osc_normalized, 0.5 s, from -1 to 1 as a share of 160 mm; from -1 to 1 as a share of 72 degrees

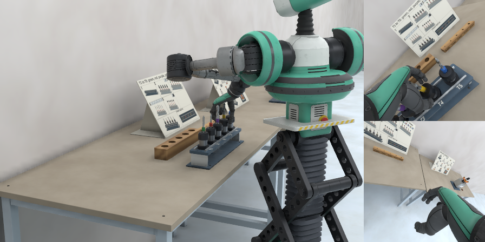R 357 -421 1061, 0 1 -100, 100 9 0, 58, tips 15 10 124, 24 83 125, 6 83 125, -10 40 66, -22 40 59. L 392 108 929, 0 -2 -100, -88 -47 0, 47, tips 15 -16 125, 24 -78 125, 6 -78 125, -10 -40 66, -22 -39 59. Base. Camera -1479 1286 1473, 86 -45 -24, -46 -89 0

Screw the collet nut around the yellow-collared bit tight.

[0.000, 0.000, 0.000, 0.000, 0.000, 0.000, -0.22, 0.000, 0.000, 0.000, 0.000, 0.000, 0.000, 0.000, 0.000, 0.000, 0.000, 0.000, 0.000, 0.000, 0.000, 0.000, -0.003, 0.003, 0.003, 0.007, 0.002, 0.600, 0.01, 0.000, 0.000, 0.000, 0.000, 0.000, 0.000, 0.000, 0.000, 0.000, 0.000, 0.000, 0.000, 0.000, 0.000, 0.000, 0.000, 0.000, 0.000]
